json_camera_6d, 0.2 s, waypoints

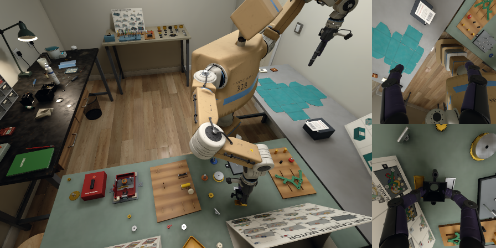R 254 326 819, 1 71 71, 11 -70 70, 34, tips 0 -24 145, 0 26 146. L 660 -335 899, 1 70 71, -68 53 -51, 126, tips 0 75 146, 0 -74 147. Base. Camera 888, -1 -70 -71
{"right": {"position": [0.254, 0.326, 0.819], "rotation": [-0.994, -0.068, 0.081, 0.106, -0.704, 0.702], "gripper": 0.034, "thumb": [0.000, -0.024, 0.145], "index": [0.000, 0.026, 0.146]}, "left": {"position": [0.660, -0.335, 0.899], "rotation": [0.733, 0.482, -0.480, -0.680, 0.525, -0.511], "gripper": 0.126, "thumb": [0.000, 0.075, 0.146], "index": [0.000, -0.074, 0.147]}, "base": [0.000, 0.000, 0.000]}

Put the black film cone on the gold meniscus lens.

{"right": {"position": [0.243, 0.308, 0.807], "rotation": [-0.994, -0.068, 0.081, 0.106, -0.704, 0.702], "gripper": 0.019, "thumb": [0.000, 0.000, 0.134], "index": [0.000, -0.012, 0.128]}, "left": {"position": [0.660, -0.335, 0.899], "rotation": [0.733, 0.481, -0.481, -0.680, 0.525, -0.511], "gripper": 0.126, "thumb": [0.000, 0.075, 0.146], "index": [0.000, -0.074, 0.147]}, "base": [0.000, 0.000, 0.000]}
